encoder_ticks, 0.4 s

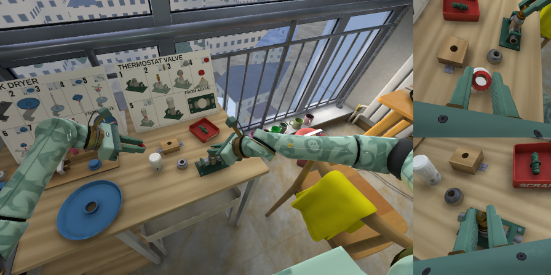R joints 55 55 -77 111 -157 38 25, 520 -161 97, 60 47 -64, 63 -78 1, 13. L joints 49 22 -34 76 105 -88 148, 574 78 141, 11 -76 -64, -99 -15 0, 25. Torso joints 320. Camera 149 -23 595, 64 -20 -74, -29 -96 0
2672,2670,1174,3313,256,2479,2329,13,2610,2295,1660,2913,3247,1050,3729,25,320

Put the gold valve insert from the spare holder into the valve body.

2661,2664,1176,3302,250,2471,2331,0,2610,2294,1659,2911,3247,1049,3729,0,320
